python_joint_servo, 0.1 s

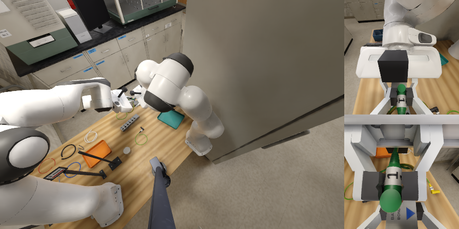R joints -97 -29 114 138 101 78 37, 495 -81 166, -2 87 -50, 100 2 0, 40. L joints 28 12 10 128 96 40 48, 488 -65 231, 2 -86 -52, -100 -2 0, 13. Camera -104 -36 897, 42 -27 -86, -54 -84 0
right.servo_j([-1.699, -0.498, 1.988, 2.414, 1.769, 1.361, 0.639])
right.gripper.move(0.040)
left.servo_j([0.490, 0.204, 0.180, 2.237, 1.669, 0.703, 0.845])
left.gripper.move(0.013)

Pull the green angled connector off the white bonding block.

right.servo_j([-1.702, -0.498, 1.986, 2.415, 1.767, 1.363, 0.638])
right.gripper.move(0.030)
left.servo_j([0.489, 0.203, 0.180, 2.237, 1.669, 0.703, 0.846])
left.gripper.move(0.000)
